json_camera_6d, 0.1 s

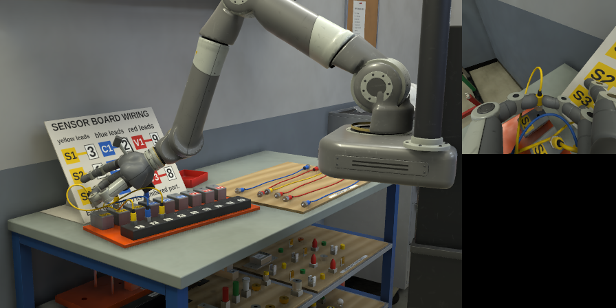R -358 112 1531, -85 52 -1, -16 -25 95, 6, tips 0 -15 158, 30 94 176, 0 15 159, -30 95 176. Base. Camera 506, 1 -98 -20
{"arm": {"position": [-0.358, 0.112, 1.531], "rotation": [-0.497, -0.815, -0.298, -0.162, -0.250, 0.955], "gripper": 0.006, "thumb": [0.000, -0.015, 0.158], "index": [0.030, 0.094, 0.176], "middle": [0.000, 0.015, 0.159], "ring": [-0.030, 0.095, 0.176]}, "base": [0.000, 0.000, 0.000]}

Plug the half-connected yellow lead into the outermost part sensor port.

{"arm": {"position": [-0.352, 0.120, 1.533], "rotation": [-0.496, -0.817, -0.296, -0.160, -0.249, 0.955], "gripper": 0.000, "thumb": [0.000, -0.005, 0.152], "index": [0.030, 0.094, 0.176], "middle": [0.000, 0.001, 0.151], "ring": [-0.030, 0.094, 0.176]}, "base": [0.000, 0.000, 0.000]}
